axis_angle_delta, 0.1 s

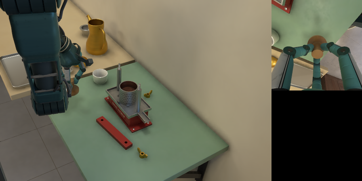R 219 349 119, 0 1 -100, -100 -10 0, 21, tips 0 -17 152, 17 10 152, -17 10 152. Base. Camera 6 -535 792, 38 69 -62, 89 -45 5

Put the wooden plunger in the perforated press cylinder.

position: 0.0 -0.1 2.1; gripper: 0.6; thumb: 0.0 2.4 -1.4; index: -3.1 -1.8 -2.2; middle: 2.9 -1.7 -2.0
base: 0.0 0.0 0.0
